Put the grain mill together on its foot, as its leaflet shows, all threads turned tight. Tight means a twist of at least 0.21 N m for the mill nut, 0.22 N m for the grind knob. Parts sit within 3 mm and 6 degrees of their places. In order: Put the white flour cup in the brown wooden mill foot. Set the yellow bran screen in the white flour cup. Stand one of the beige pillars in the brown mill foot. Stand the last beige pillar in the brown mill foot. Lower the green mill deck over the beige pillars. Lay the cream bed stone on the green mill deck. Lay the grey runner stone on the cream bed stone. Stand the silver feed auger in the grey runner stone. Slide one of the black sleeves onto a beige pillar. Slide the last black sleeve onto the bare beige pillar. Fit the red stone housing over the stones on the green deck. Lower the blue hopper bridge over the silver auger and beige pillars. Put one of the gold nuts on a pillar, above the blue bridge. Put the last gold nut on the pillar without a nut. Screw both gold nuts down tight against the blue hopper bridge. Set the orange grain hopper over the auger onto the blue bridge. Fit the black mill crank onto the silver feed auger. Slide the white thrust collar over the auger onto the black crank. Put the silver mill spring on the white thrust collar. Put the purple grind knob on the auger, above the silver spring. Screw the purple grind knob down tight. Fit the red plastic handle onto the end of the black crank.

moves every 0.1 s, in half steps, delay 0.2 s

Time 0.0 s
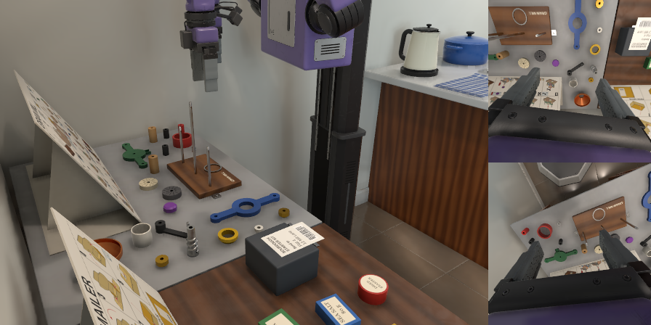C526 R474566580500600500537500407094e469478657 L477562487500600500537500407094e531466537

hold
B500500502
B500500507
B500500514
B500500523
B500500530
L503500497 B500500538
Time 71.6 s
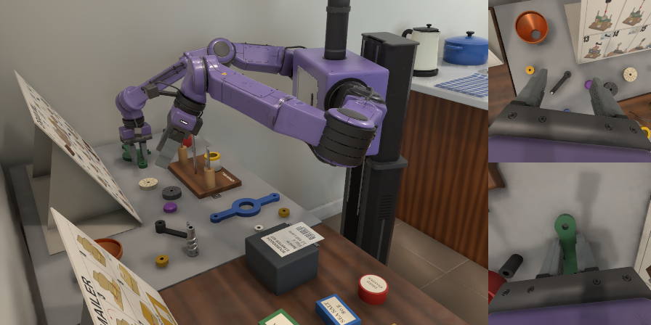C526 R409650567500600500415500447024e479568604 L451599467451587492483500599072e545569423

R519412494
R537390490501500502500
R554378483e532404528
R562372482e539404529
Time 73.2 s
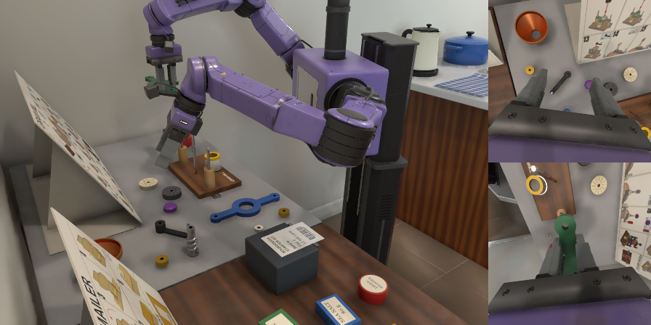C526 R443582555500600499415499447024e503525613 L451599467451587492483500599072e545569423

R608490416e544472466
R596510409e532482453
R570528404e514496442
R541540408
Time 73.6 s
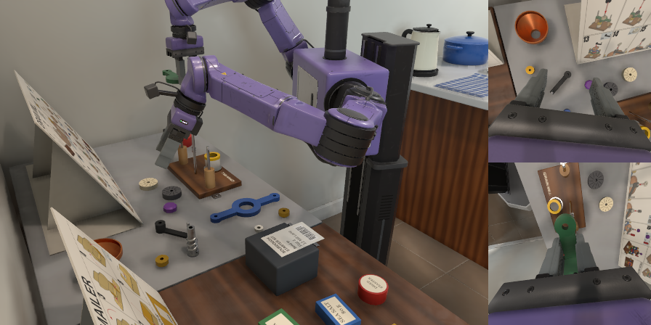C526 R461576543500600499415499447024e511518610 L451599467451587492483500599072e545569423

R517540423
R505534441
R502520464
R502510484
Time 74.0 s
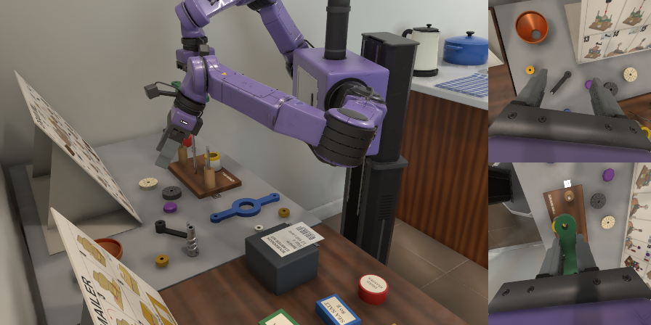C526 R468582528500600500415500447024e512519600 L451599467451587492483500599072e545569423

hold
hold
hold
R503502497503498501500
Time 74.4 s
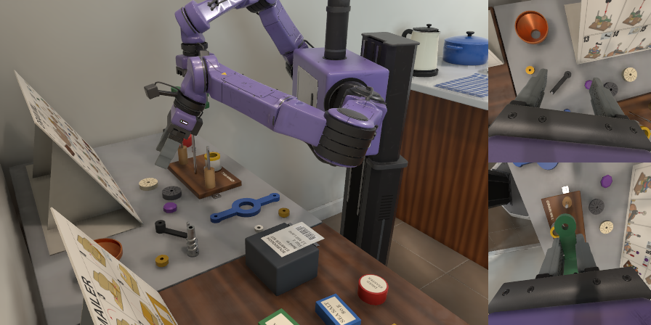C526 R468585525500600499415500447024e512520596 L451599467451587492483500599072e545569423

R506506493
hold
R505502496503500501500
R502500499
hold
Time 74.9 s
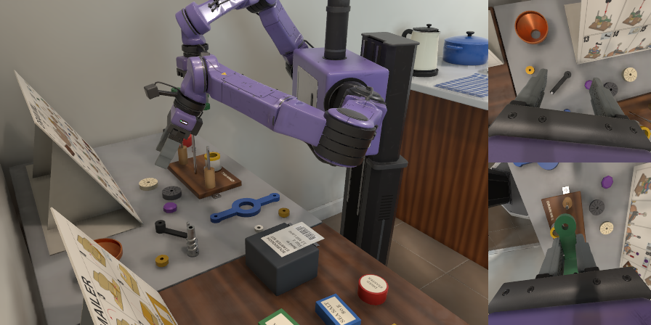C526 R468586524500600500416500446024e512520595 L451599467451587492483500599072e545569423

hold
R501500502
R503504501
R503508501
R502510499
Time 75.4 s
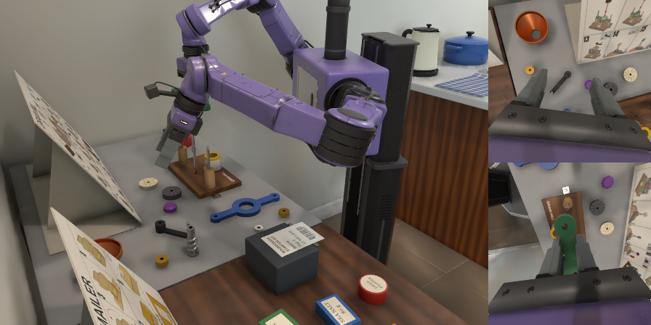C526 R469586524500600501416500446024e512520595 L451599467451587492483500599072e545569423

R500510500501502502500
R501498502500500500500
hold
R501488502
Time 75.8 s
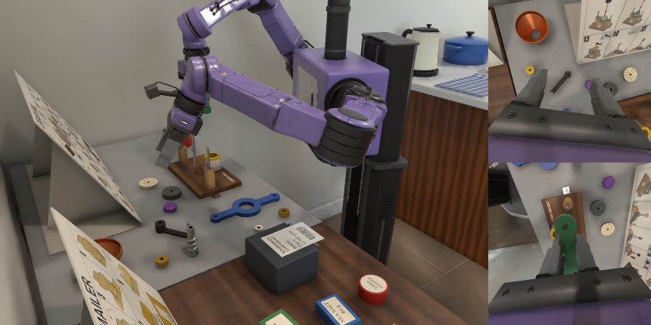C526 R469588524500600501416500446024e512520595 L451599467451587492483500599072e545569423

hold
hold
hold
R498500501501502502500
R498502501
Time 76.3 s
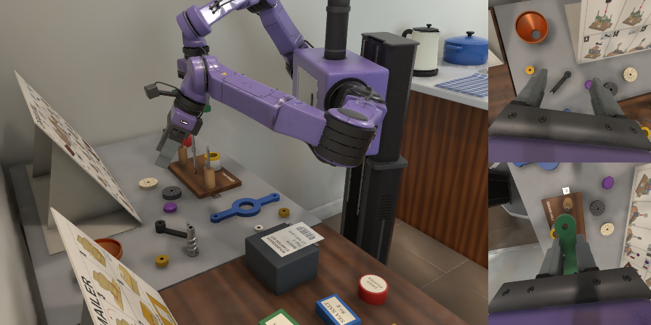C526 R469587524500600500416500446024e512520595 L451599467451587492483500599072e545569423

R499502498
R502500499
R504498500
R505498502
R504498505
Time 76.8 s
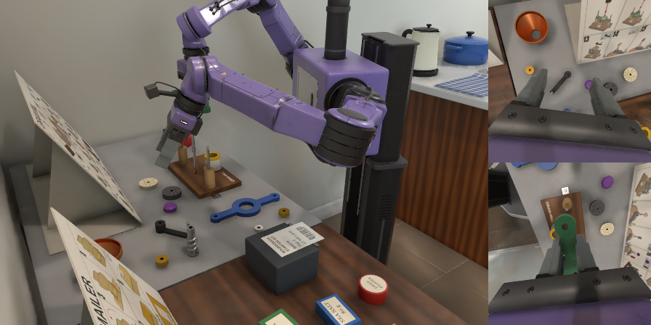C526 R469587524499600500415500447024e512520595 L451599467451587492483500599072e545569423

R502498506
R501498506
R498498505
R497498503
R496498502
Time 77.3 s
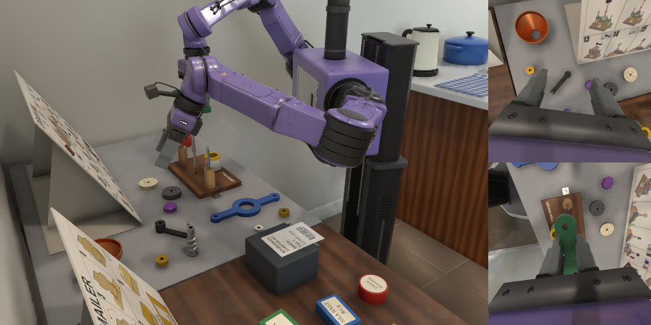C526 R469587524499600500416499446024e512520595 L451599467451587492483500599072e545569423

R498498501
R501498502
hold
hold
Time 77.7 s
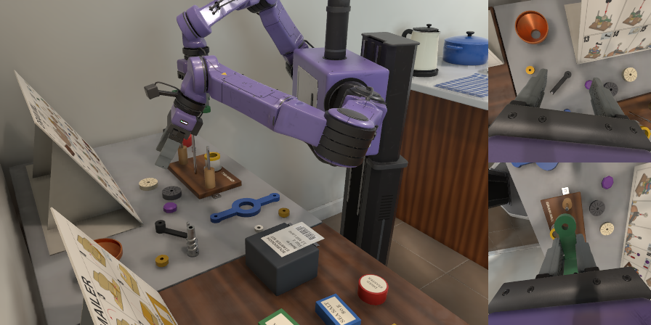C526 R468587524500600500415500447024e512520595 L451599467451587492483500599072e545569423

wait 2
R503502501502500499500
R502506499
R502508499
R502510499
R503510501
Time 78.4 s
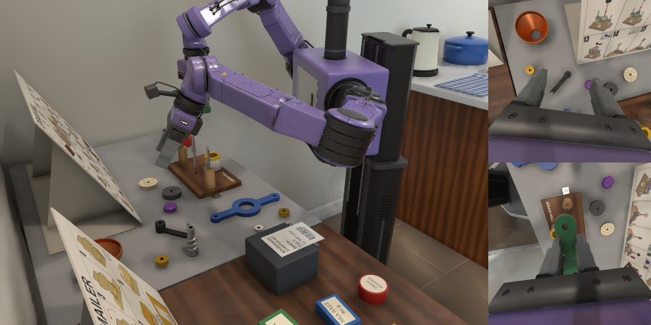C526 R469588524500600500416500446024e512520595 L451599467451587492483500599072e545569423

R501510502
R501510502
R501508502
hold
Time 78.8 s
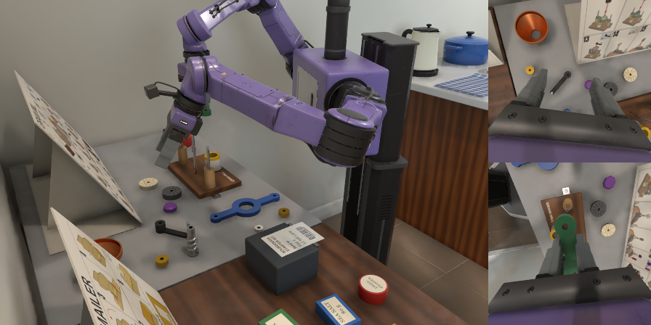C526 R469590524500600500416500446024e512521594 L451599467451587492483500599072e545569423

R500498500
hold
hold
hold
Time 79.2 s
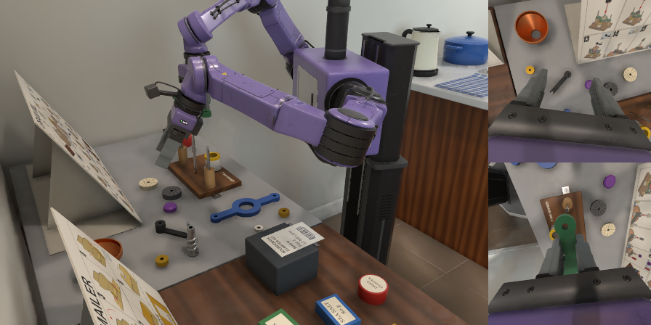C526 R469590524499600501416500446024e512521594 L451599467451587492483500599072e545569423

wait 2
R500500500
R499502498
hold
R501502497
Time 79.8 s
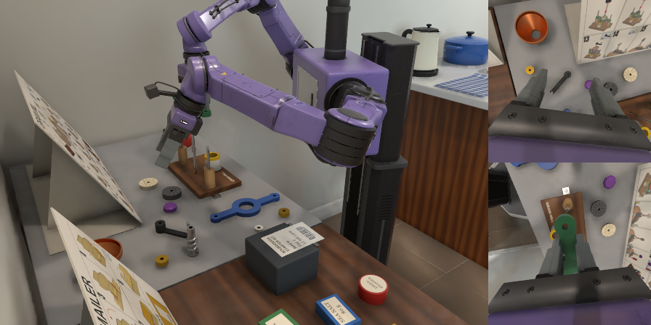C526 R469590524500600501415500447024e512521594 L451599467451587492483500599072e545569423

R502500499
R505498502
R503498503500500500500
hold
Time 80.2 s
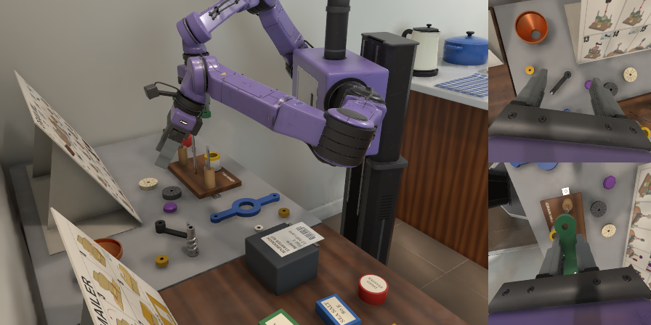C526 R469591523500600500415500447024e512521594 L451599467451587492483500599072e545569423

R501498502
R499498503
R498498501
hold
hold
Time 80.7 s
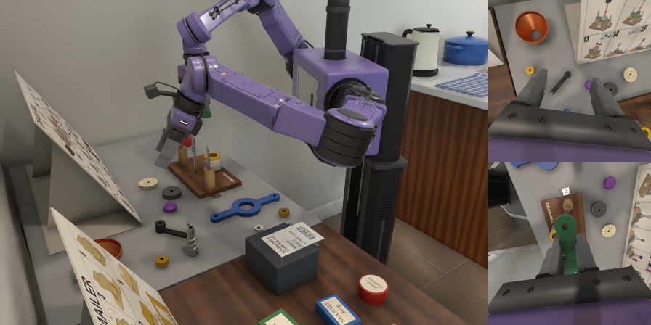C526 R469591524500600500416500446024e512521594 L451599467451587492483500599072e545569423

R503498501
hold
hold
hold
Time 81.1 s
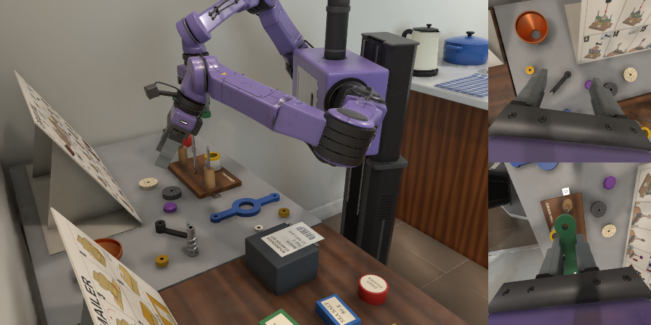C526 R469591524500600500415500447024e511521594 L451599467451587492483500599072e545569423

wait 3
R503496501
hold
hold
R503518501
R503540501
R501568502
R501580502501502502500
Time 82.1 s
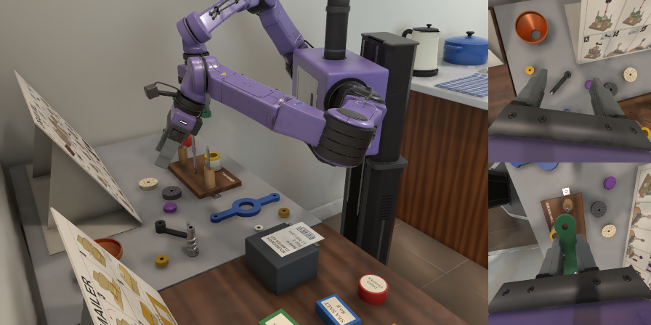C526 R469591524500600500416500446024e512521594 L451599467451587492483500599072e545569423

R501580502e481516491
R503572501e481516491
R503558501e483514492
R503542501e492510491
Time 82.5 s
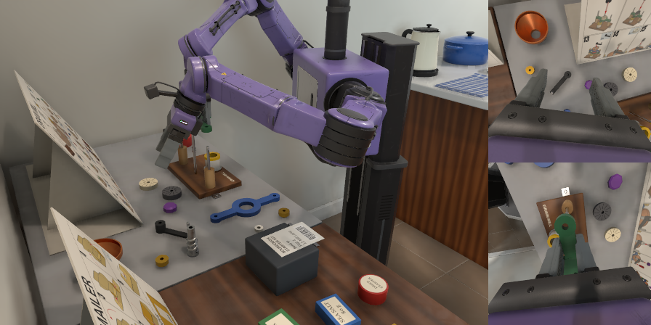C526 R469603524500600500415500447024e510523593 L451599467451587492483500599072e545569423

R503524501e497506493
Re498502496
hold
hold
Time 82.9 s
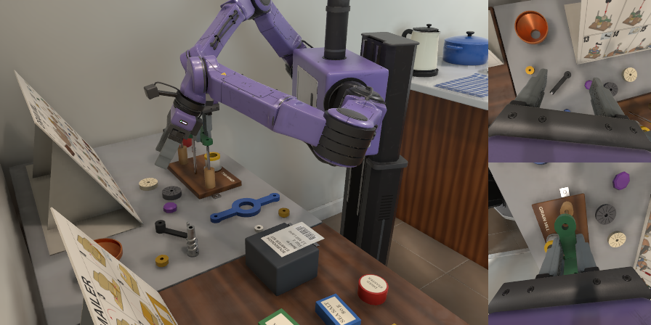C526 R469611524499600500415500447024e507525592 L451599467451587492483500599072e545569423

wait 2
R500502500
R500506500499502498500
R500510500
R502512499
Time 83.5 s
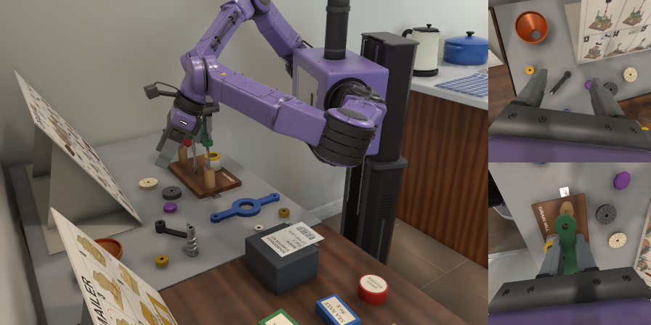C526 R469612524499600500415500447024e507525591 L451599467451587492483500599072e545569423

R502512499
R503512501
R501510502
R501510502
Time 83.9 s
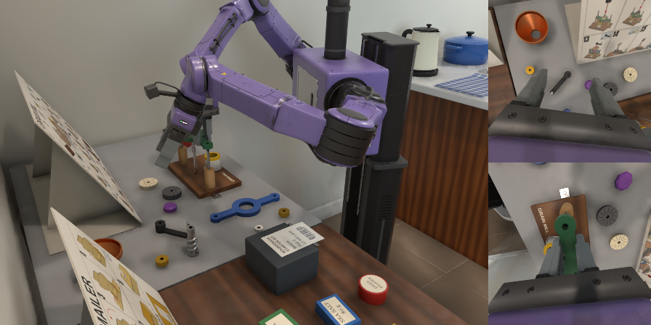C526 R469614523500600500415500447024e506526591 L451599467451587492483500599072e545569423

R500510500
R500510500
hold
R503504501
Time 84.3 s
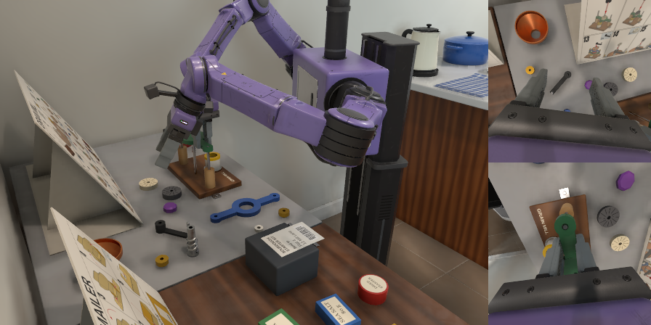C526 R469616523500600500415500447024e506526591 L451599467451587492483500599072e545569423

hold
hold
R500498500500500500500
hold
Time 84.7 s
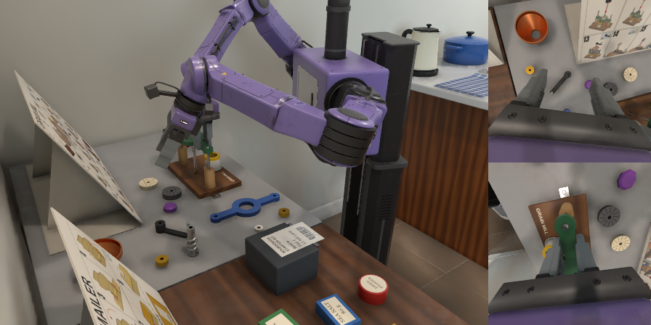C526 R469617524499600501415500447024e506526590 L451599467451587492483500599072e545569423

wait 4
R500502500499500498500
R502520499
R502542499
R502560499497500497500
R502564499
R502556499
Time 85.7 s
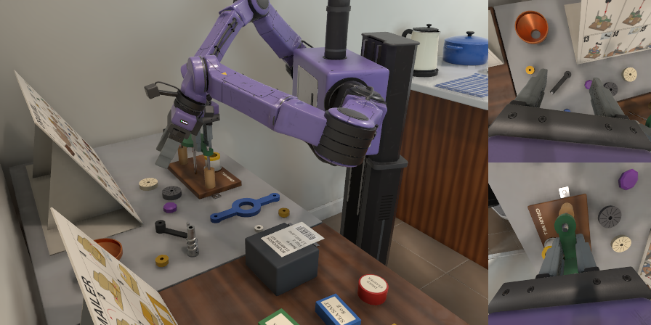C526 R469620523500600501416500446024e505527589 L451599467451587492483500599072e545569423

R503544501
R503526501
hold
hold
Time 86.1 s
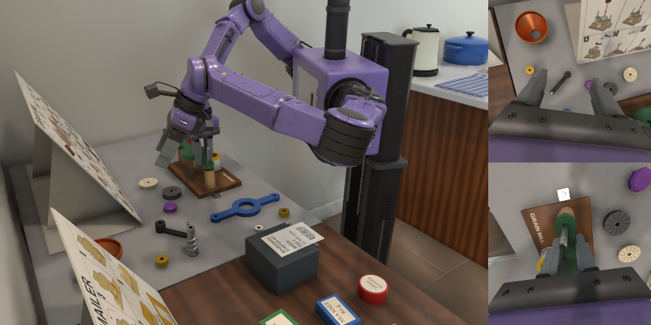C526 R469630523501600499416501446024e503531587 L451599467451587492483500599072e545569423

hold
R500500500500502500510
R500496500
R500478500
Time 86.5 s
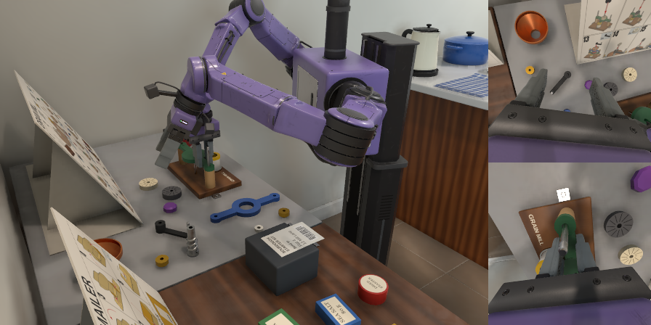C526 R469631523501600499416500446024e502531586 L451599467451587492483500599072e545569423

R500452500501500502500e509484516
R500418500
R503394501500496500500 L498502505500502500500
R503376507497482499500 L488514527500512504500
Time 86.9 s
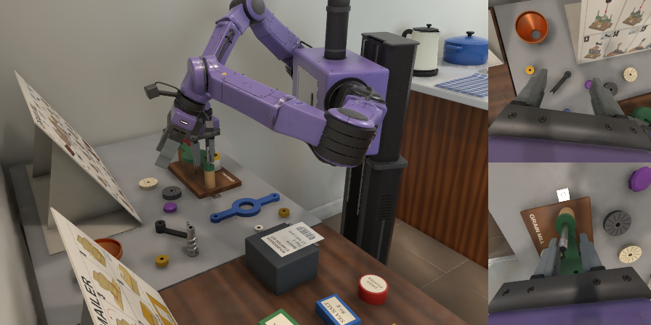C526 R469628523501600499415500447034e503530587 L451599467451587492483500599072e545569423

R507370517496466495500e513470560 L475532552498522510500
R511376526494444492500e499480574 L461548580497534514500
R513386536493426490500e486492578 L451560598498542516500
R515400539493416488500e482502573 L445564609501548517500
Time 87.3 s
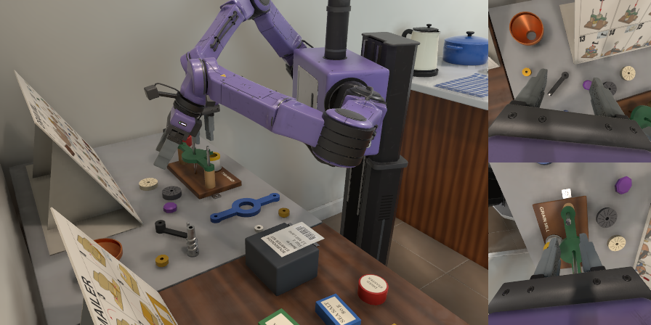C526 R470610524501600498420499441034e507524594 L450601470449586494489500599072e544569423

R516408541492412486500e478508564 L445566611502548519500
R517414540495410485500e478512551 L447566610504548520500
R518416542497410484500e482514538 L448566612504548520500
R517418545500410485500e485512526 L449566614506550519500
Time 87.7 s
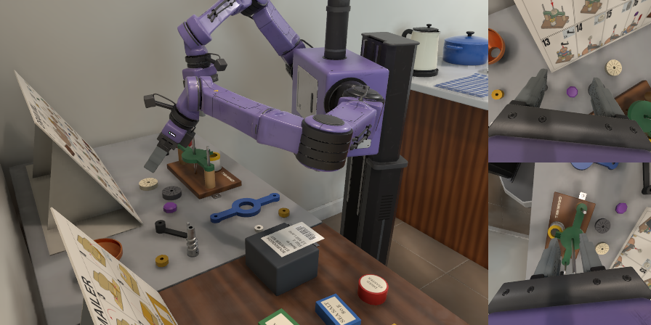C526 R472592530508600495452500412034e505523607 L441611487442581507513500599072e536573427

R516418547500410485503e489510516 L449566614508550518500
R511422550502410484500e491508508 L451566613510550518500
R508430553504410483500e492506501 L452564610510548518500
R499440559506410484500e495506498 L457560601510544518500
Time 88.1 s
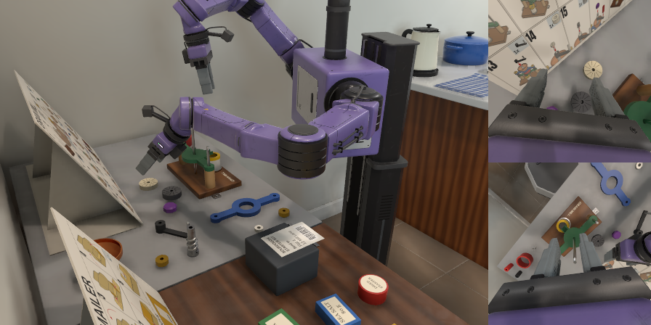C526 R475578537517598500501500400037e502525612 L433622506439574526540500592072e527580432

R494450566509410485500e497502499 L462554588509538516500
R483460573510410487500e506494499 L472550562507526510500
R477468578512410488500e520482500 L484546538505516507500
R468478581513410490500e528476503 L494534516
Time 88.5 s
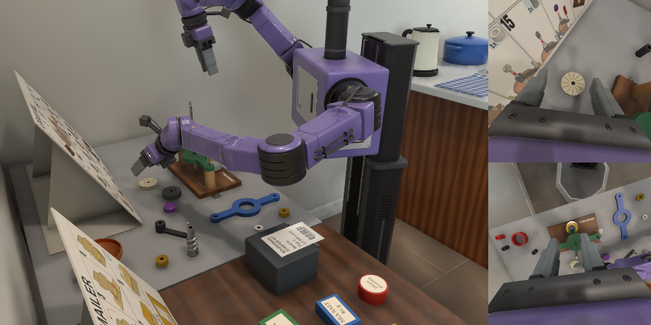C526 R475567547522597513550500413037e501526613 L425633523442567546562500578072e518588440

R463488586516410491500e529478511
R455496587517410493500e520486522
R449504588517410495500e511494535
R443510586515410495500e501506548
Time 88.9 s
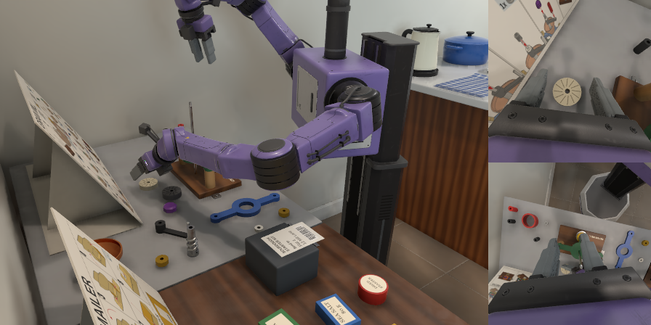C526 R471562559517594529586500449037e505523614 L423639528443564551567500574072e516592443

R439514581516410497500e492516558
R436520573517410499500e483528566
R432524569517410504500e478538575
R429530563516410506500e474550581
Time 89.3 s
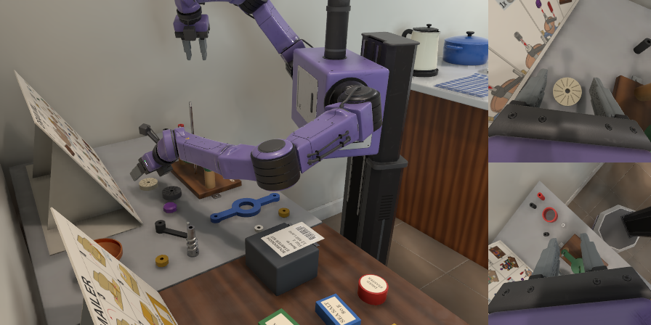C526 R462563574501591542600500497037e505523621 L423639528443564551567500574072e516592443

R425534559514410507500e473562588
R425536552514410507500
R423538549512410508500
R424540546511410510500
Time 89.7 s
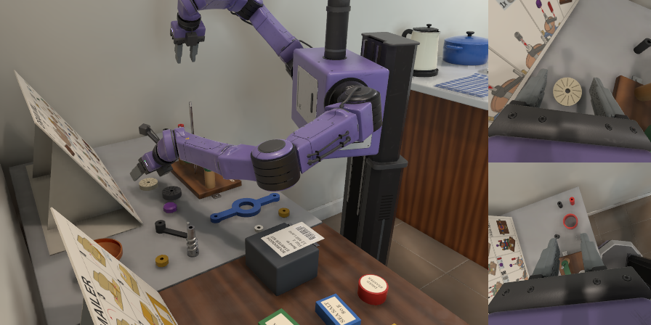C526 R450568584476587544588500547037e501531634 L423639528443564551567500574072e516592443

R424540546508412514500
R429536544506418515500
R438530538506428513500e507620571
R457520527504450509500
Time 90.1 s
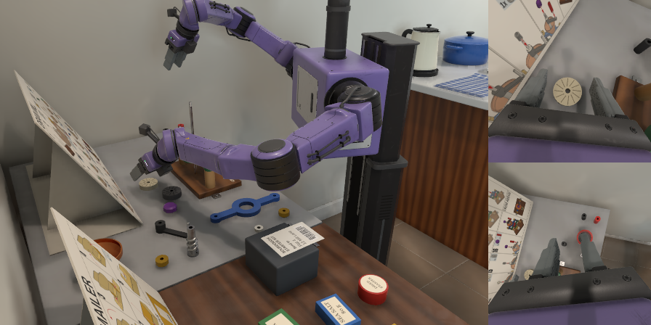C526 R438574592453583530553500585037e496550650 L423639528443564551567500574072e516592443

hold
R493502503502490504500
hold
hold
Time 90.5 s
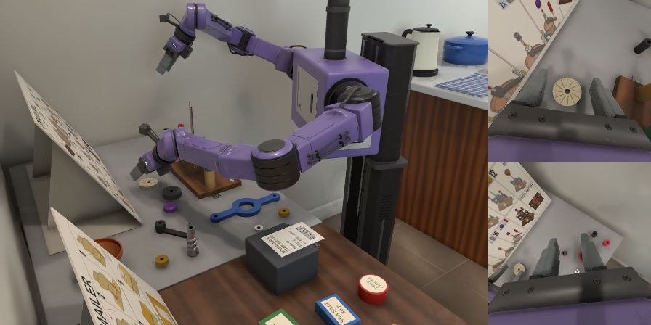C526 R429578597441579514523500597037e497566659 L423639528443564551567500574072e516592443

hold
hold
hold
R499500498
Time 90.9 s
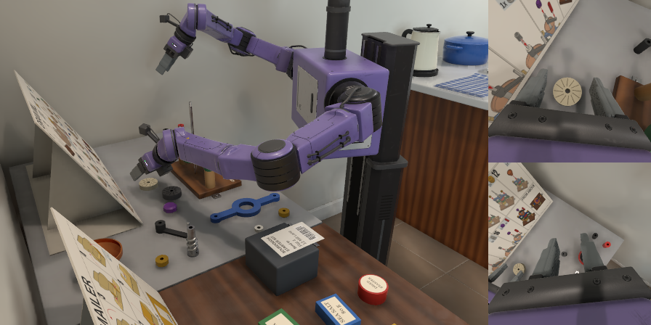C526 R429578597440579514522500598037e497566660 L423639528443564551567500574072e516592443

hold
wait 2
L501520502
L503538503
L503550503
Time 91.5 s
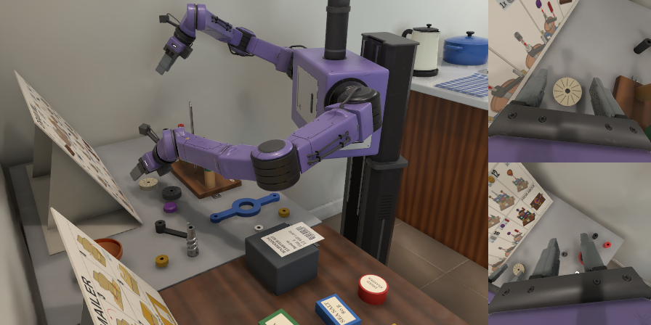C526 R429578597440579514522500598037e497566660 L423639528443564551567500574072e516592443

L501544502
L500530500
hold
hold
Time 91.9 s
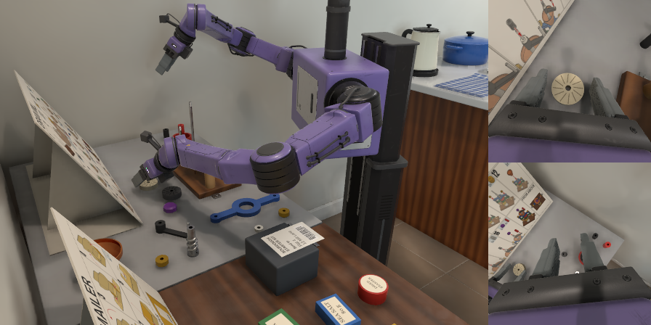C526 R429578597440579514522500598037e497566660 L423645528443564551567500574072e516594444

L502500499500502500460
L500500500500502500460
L500500500500500500460
L500500500500500500490
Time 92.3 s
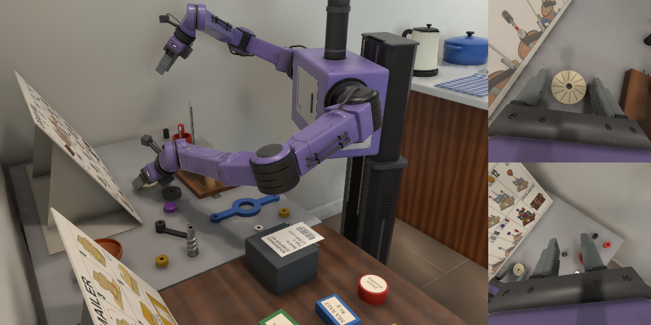C526 R429578597440579514522500598037e497566660 L424647528443564551567500574068e516595444

L500500500500500500490
L500500500500500500490e501508502
hold
hold
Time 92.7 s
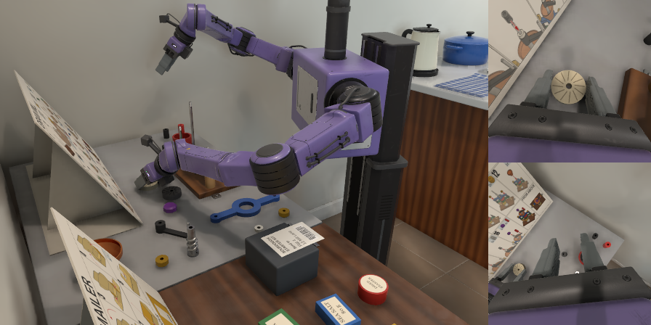C526 R429578597440579514522500598037e497566660 L424647528444564552568500574056e516595444

hold
hold
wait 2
L500474500502500499500
L500448500502498499500
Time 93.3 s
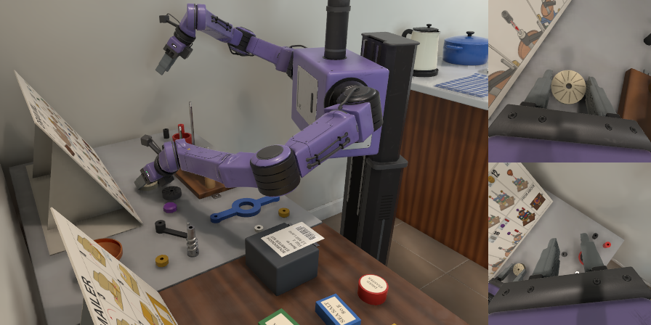C526 R429578597440579514522500598037e497566660 L423647528443564552568500574056e516596444

L500410500502488499500e500462489
L502390499500478500500e500454489
L503372497500466500500e497444493
L502364495500460500500e493438499
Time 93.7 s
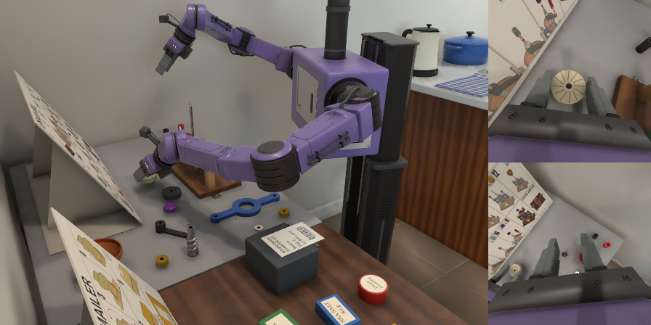C526 R429578597440579514522500598037e497566660 L423638528442564550565499576056e516593443

L500362496500458500500e488438507
L500360496500458500500e485434515
L500360496500458500500e485428520
L502360495500456500500e483422527
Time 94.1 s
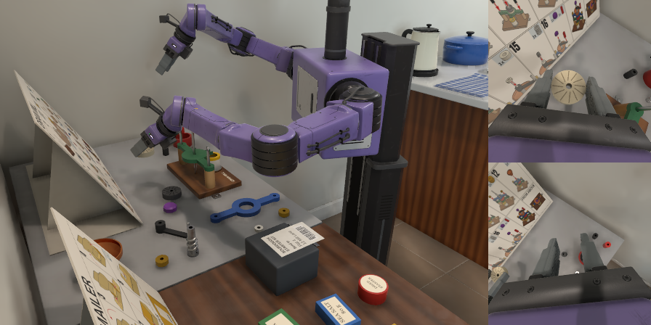C526 R429578597440579514522500598037e497566660 L424617527433564536547499588056e515583442

L507362495500456500500e483418536
L512364497500454500500e484412544
L531372506500450500500e487406551
L552384515500446500500e492400558
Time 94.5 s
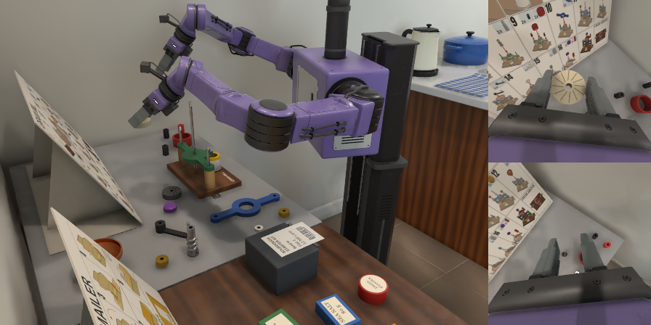C526 R429578597440579514522500598037e497566660 L424594526426564519524499597056e513571446

L580410529499446498500e498400562
L602440539499448498500e507398567
L618468547499450498500e513400571
L625486548499452498500e523400577
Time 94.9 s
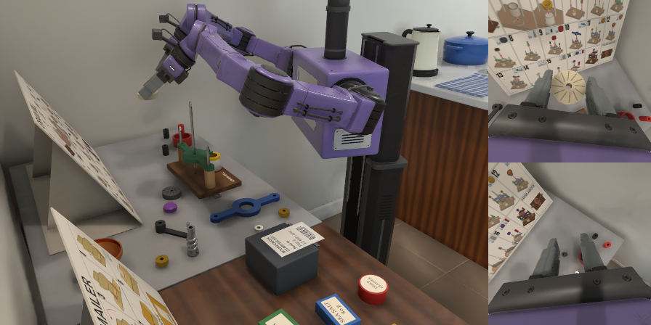C526 R429578597440579514522500598037e497566660 L433576528424564497495499600056e511556454

L628496549499454498500e530398585
L625504548499456498500e540400592
L609520540499458498500e540414594
L588538532499462498500e535436587
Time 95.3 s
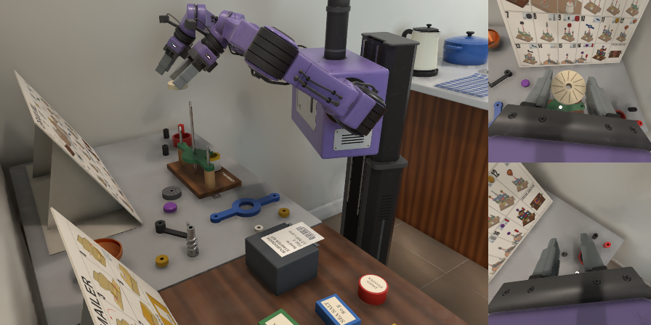C526 R429578597440579514522500598037e497566660 L453573536427564477469499595056e515540466

L559550520499468498500e523462573
L535550511499476498500
L518534505
L509518501
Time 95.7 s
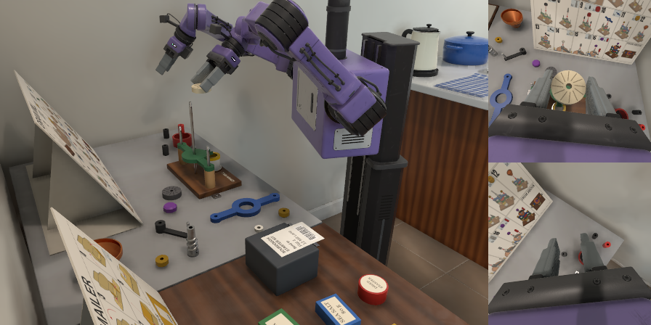C526 R429578597440579514522500598037e497566660 L467578541433564462450499586056e520528480

hold
hold
hold
hold
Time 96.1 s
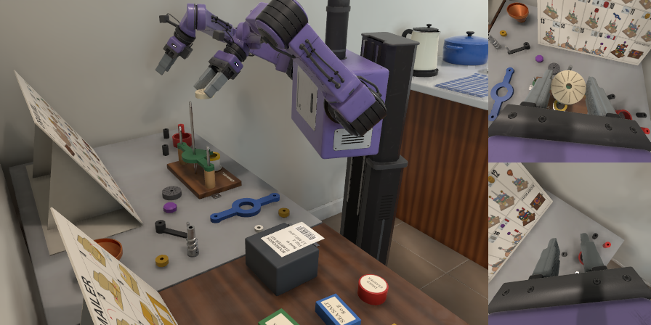C526 R429578597440579514522500598037e497566660 L469582542436565459446500584056e521527484

L483502492
L468504481
L455506471
L452506469
L458506474498500501500e481522480
